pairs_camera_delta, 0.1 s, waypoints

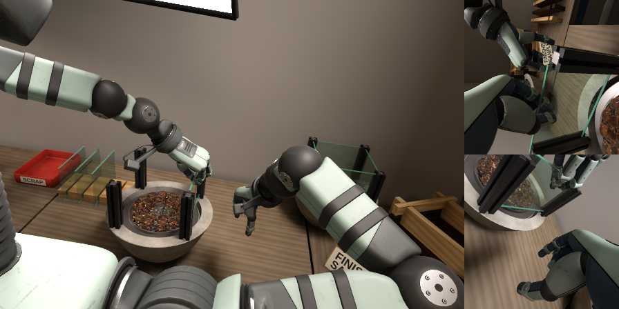R 24 149 729, -11 87 48, -40 -48 78, 30, tips 13 10 105, 12 69 105, 5 36 62, -8 34 55. L -82 56 759, 2 58 81, -96 -20 17, 0, tips 12 -33 104, 19 -44 106, 3 -43 105, -8 -31 49. Base. Camera 1490, 11 -87 -47

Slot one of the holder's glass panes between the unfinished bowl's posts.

R: position x=+0 y=+0 z=+0 thumb thumb_x=+0 thumb_y=+0 thumb_z=+0 index index_x=+0 index_y=+0 index_z=+0 middle middle_x=+0 middle_y=+0 middle_z=-1 ring ring_x=+0 ring_y=+0 ring_z=-1 | L: position x=-1 y=+12 z=+6 thumb thumb_x=+3 thumb_y=-20 thumb_z=-9 index index_x=-1 index_y=+10 index_z=-5 middle middle_x=+2 middle_y=+10 middle_z=-6 ring ring_x=+0 ring_y=+0 ring_z=+0 | base forward=+0 left=+0 turn_left=+0.0
